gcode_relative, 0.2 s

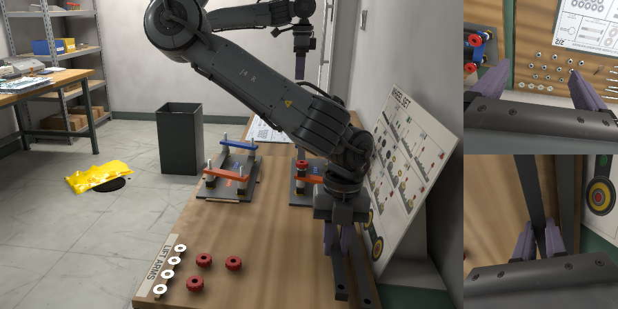R 382 -393 834, 1 0 -100, 100 1 1, 19. L 292 262 1049, 0 0 -100, 0 100 0, 94. Base. Camera 298 -998 1267, -17 91 -38, 98 19 -1

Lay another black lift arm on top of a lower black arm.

T1 G91 G1 X-7.6 Y9.6 Z40.6 A0.0 B0.0 C0.0 S10.1
